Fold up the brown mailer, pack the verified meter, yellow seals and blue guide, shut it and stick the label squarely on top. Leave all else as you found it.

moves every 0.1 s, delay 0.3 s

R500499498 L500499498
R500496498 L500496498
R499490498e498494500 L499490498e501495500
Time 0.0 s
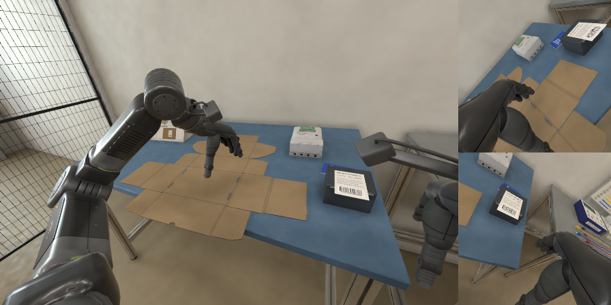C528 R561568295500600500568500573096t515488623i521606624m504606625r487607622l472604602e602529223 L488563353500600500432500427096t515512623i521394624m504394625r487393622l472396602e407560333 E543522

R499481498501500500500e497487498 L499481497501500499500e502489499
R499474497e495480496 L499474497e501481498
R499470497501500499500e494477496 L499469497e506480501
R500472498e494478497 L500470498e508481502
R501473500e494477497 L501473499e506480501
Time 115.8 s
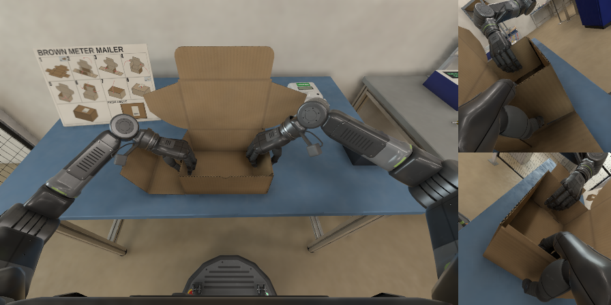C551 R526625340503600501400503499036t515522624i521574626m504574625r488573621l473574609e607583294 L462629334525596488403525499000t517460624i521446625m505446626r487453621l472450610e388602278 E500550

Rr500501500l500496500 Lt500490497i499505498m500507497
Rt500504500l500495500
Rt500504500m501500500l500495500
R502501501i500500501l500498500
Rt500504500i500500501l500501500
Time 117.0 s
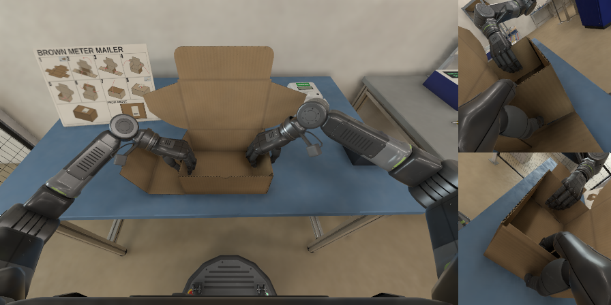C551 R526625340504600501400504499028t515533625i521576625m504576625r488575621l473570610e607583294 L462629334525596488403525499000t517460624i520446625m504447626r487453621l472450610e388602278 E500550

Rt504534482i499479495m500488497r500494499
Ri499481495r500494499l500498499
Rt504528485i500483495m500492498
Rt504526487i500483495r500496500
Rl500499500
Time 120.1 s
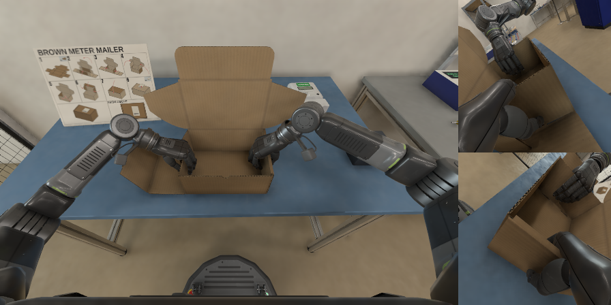C551 R527630341510599503401511498009t516539622i521560623m504565623r488568621l472570609e606583295 L462629334525596488403525499000t517460624i521446625m504447627r488453622l472450610e388602279 E500550

Rt499487501i500502501
Rt499487501
Rt500496500
R501500501500500500500t500502500 L501500501500500500500
hold
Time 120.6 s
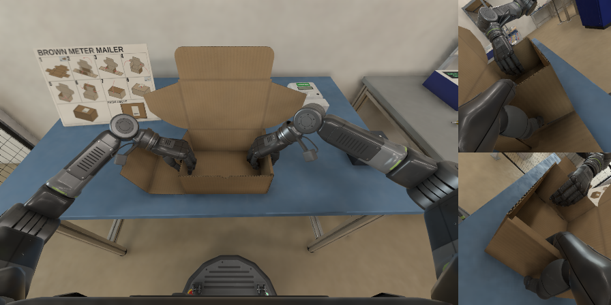C551 R526630340506600503400506498027t515526624i521567625m504568625r487568622l472570609e606584294 L462629334525596488403525499000t517460624i521446625m504447627r488453622l472450610e388602278 E500550

hold
hold
hold
R503505498496501502500 L501503498498500499500
R505508497495502504500 L501505497497499498500
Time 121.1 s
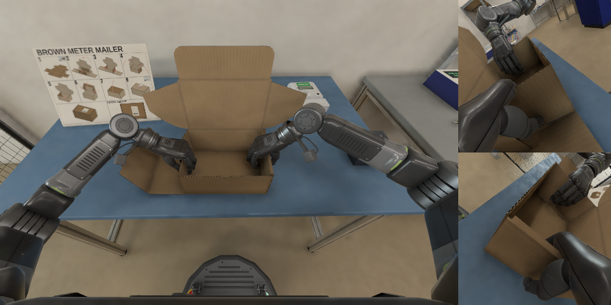C551 R526629340506600504400506498026t515526624i521567625m504567625r487568622l472570609e606584293 L461629334524596489403524499000t517460624i521446625m504447627r488453622l473450610e388602278 E500550

R505509497495502503500 L501506497
Li500503499m500507496r500501499
L501506498498500499500
hold
hold
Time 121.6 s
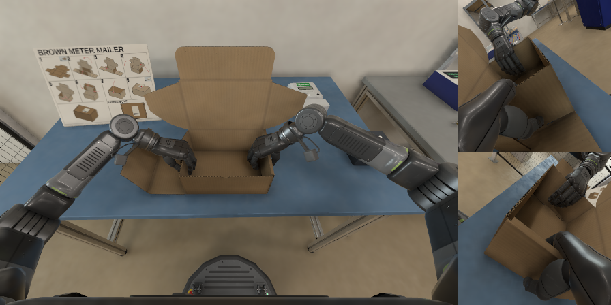C551 R526629340504600502400504499026t515526624i521567625m504567625r487568622l472570609e607584293 L462629334526596488403526498000t517460624i521446625m504447627r488453622l472450610e389602278 E500550

L502500501500500500500
hold
hold
hold
L501500500
L501500501500500500500t499489496i500504499m501508496r500499501
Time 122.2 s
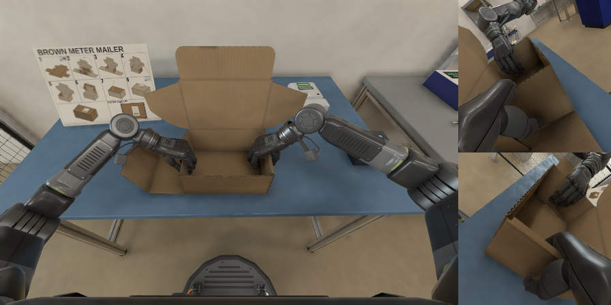C551 R526629340504600502400504499026t515526624i521567625m504567625r487568622l472570609e607584293 L462629334525596488403525499000t517460624i521446625m504447626r487453621l472450610e389602278 E500550

R505509498
hold
L502500500
Lt499491497i500503499m500506497
Lt500497499i500501500m500502499
Lt500501500i500499500m500499500
Lt500501500i500499500m500499500r500498500l500498500
Lt500502500i500498500m500498500r500497500l500497500
Lt500502500i500497500m500498500r500496500l500496500
Lt500505500i500494500m500494500r500493500l500495500
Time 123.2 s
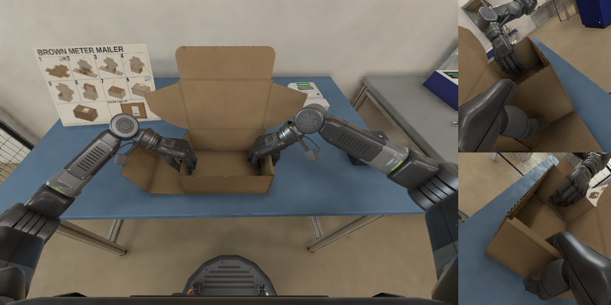C551 R526629340504600502400504499026t515526624i521567625m504567625r487568622l472570609e607584293 L462629334525596489403525499001t517461624i521445625m504446627r487453622l473450610e389602278 E500550

Lt499512500i500488500m500488499r500483501l500483500
Lt498515500i500484500m500488499r500479501l500480500
Li500489500m500488499r500485500l500485500
Lt499506500i500495500r500492499l501492499
hold
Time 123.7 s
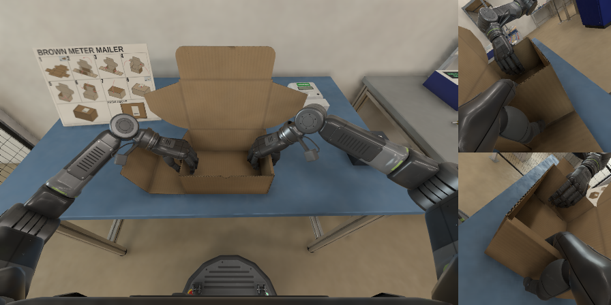C551 R526629340504600502400504499026t515526624i521567625m504567625r487568622l472570609e607584293 L462629334525596489403525499018t517469624i521436625m504437626r487440622l472438610e389602278 E500550

Lm500499500
hold
L501499501
L498491501500500503500
L494481502503499507500
L491472504506499510500
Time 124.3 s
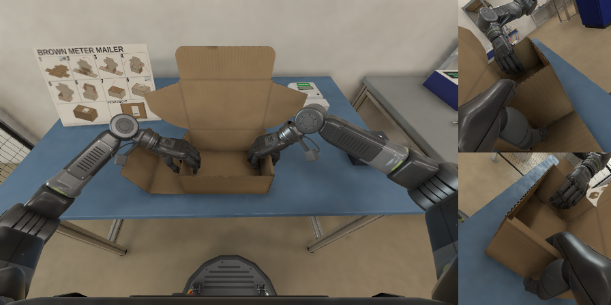C551 R526629340504600502400504499026t515526624i521567625m504567625r487568622l472570609e607584293 L462629334525596489403525499036t515478624i521428625m504428625r487428621l473426609e389602278 E500550

L490468507508499511500
L491471515507499509500
L496477521504500507500
L509487521502500504500
L523493515
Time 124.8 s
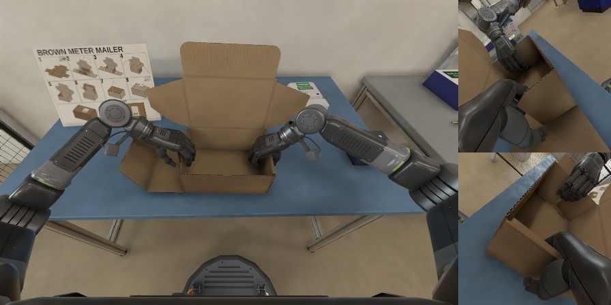C551 R526629340503600502400503500026t515526624i521567625m504567625r487568622l472570609e607584293 L457618336512599497401512499035t515478624i521428625m504428625r487428621l473426609e386596281 E500550

L533497508
L534495503
L519479499
L499462496
L476455495
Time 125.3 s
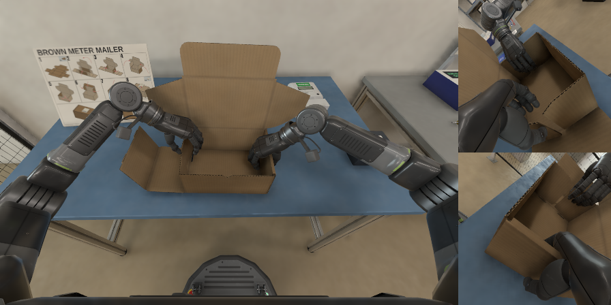C551 R526629340503600502400503500026t515526624i521567625m504567625r487568622l472570609e607584292 L465613344507600499400507499036t515478624i521428625m504428625r487428621l473426609e392593290 E500550

L461462492
L450471491
L446478491
L444487494
L444494496
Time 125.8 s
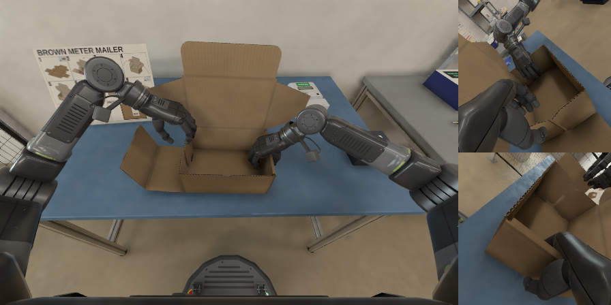C551 R526629340503600502400503500026t515526624i521567625m504567625r487568622l472570609e607584292 L458597341507600500400507499036t515478624i521428625m504428625r487428621l473426609e390588292 E500550

L443502498499500499500
L442506499
L442509500e482490476
L443508500
L443508500500500500500
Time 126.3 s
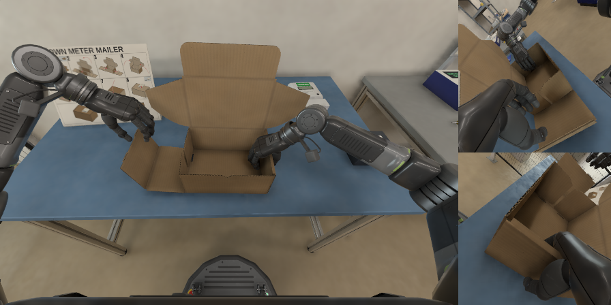C551 R526629340503600502400503500026t515526624i521567625m504567625r487568622l472570609e607584292 L430593338509600500400509499036t515478624i521428625m504428625r487428621l473426609e377582280 E500550

L446508500
L462506500
hold
hold
hold
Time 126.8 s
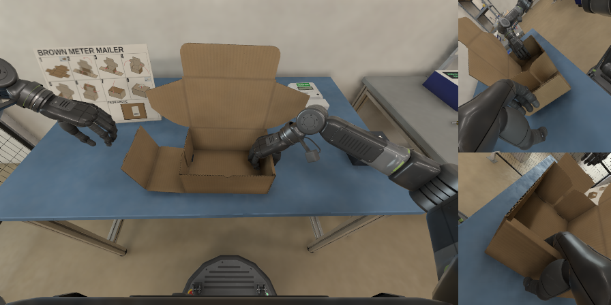C551 R526630340503600502400503500026t515526624i521567625m504567625r487568622l472570609e608584293 L402598338510599500401510499036t515478624i521428625m504428625r487428621l473426609e371578271 E500550

L502499501
hold
hold
L499522501
L498545501
L499560501500500501500
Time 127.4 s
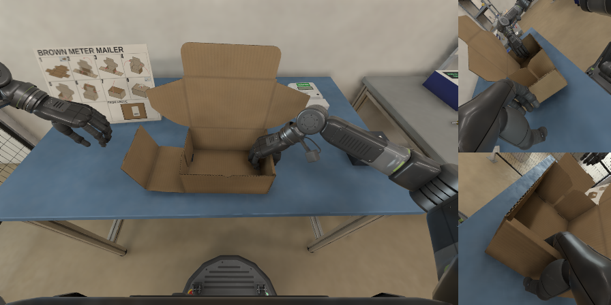C551 R527630340503600502400503500026t515526624i521567625m504567625r487568622l472570609e608584292 L400598338509600500400509499036t515478624i521428625m504428625r487428621l473426609e370578271 E500550

L503559502
L513555501
L523547501
L532530500e505513499
L536513501500500499500
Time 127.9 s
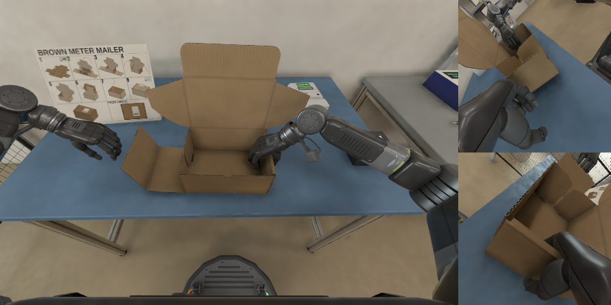C551 R527630340503600502400503500026t515526624i521567625m504567625r487568622l472570609e608584292 L400618338509600500400509499036t515478624i521428625m504428625r487428621l473426609e371584267 E500550

L534494500501500494500
L531483501501500488500
L525480501500500483500
L522483501500500480500
L518487501500500479500
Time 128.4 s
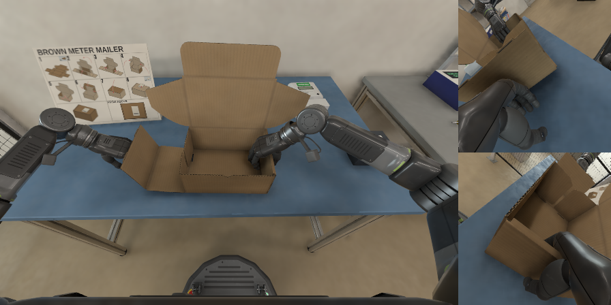C551 R527629340503600502400503500026t515526624i521567625m504567625r487568622l472570609e608584292 L413630338511599500401511499036t515478624i521428625m504428625r487428621l473426609e374590267 E500550

L518490501500500479500
L517491502500500479500
L518491502500500479500
L518491502500500479500
L520490502500500480500
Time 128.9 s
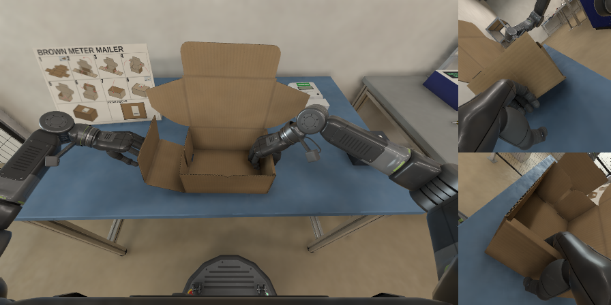C551 R527629340503600502400503500026t515526624i521567625m504567625r487568622l472570609e608584292 L424622339542591501409542499035t515478624i521428625m504429625r487428621l473426609e377595267 E500550

L525487500499500482500m499497500e511514500
L529483499500500486500
L533482499500500491500m499497501
L535483499500500495500m500497501
L536485500
